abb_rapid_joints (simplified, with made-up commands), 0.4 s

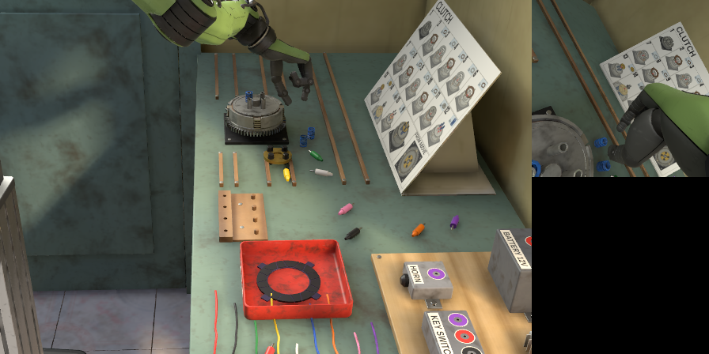R joints -5 45 75 -66 62, 349 -612 93, -25 -22 -94, 47 -88 8, 12, tips 15 28 124, 15 66 125, 6 44 74, -10 40 66. Torso joints 918. Base. Camera -1152 -595 814, 85 2 -53, 5 -100 3
MoveAbsJ [-5.3,45.2,74.8,-66.3,61.6], v10, fine, tool0;
g_MoveTo 12.0;
Set_thumb [15.5,27.9,123.9];
Set_index [15.1,66.4,125.4];
Set_middle [5.9,43.5,74.1];
Set_ring [-9.8,40.3,65.7];
Set_torso [918.3];
Set_base [0.0,0.0,0.0];

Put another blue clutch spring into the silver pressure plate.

MoveAbsJ [1.2,42.9,56.3,-53.0,57.1], v200, fine, tool0;
Set_thumb [15.6,27.8,123.9];
Set_index [15.3,65.7,125.3];
Set_middle [5.8,43.3,74.0];
Set_ring [-9.8,40.1,65.6];
Set_base [-0.2,0.0,0.0];
